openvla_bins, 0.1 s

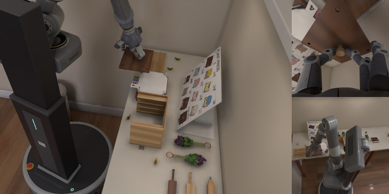R -48 -234 1381, 19 53 83, -60 -61 52, 23, tips 0 -23 175, 30 98 175, 0 23 178, -30 95 176. Base. Camera 1006, 9 -70 -71

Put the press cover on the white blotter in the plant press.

138 137 122 129 128 128 13 128 128 128 128 128 128 128 128 128 128 128 128 128 128 128
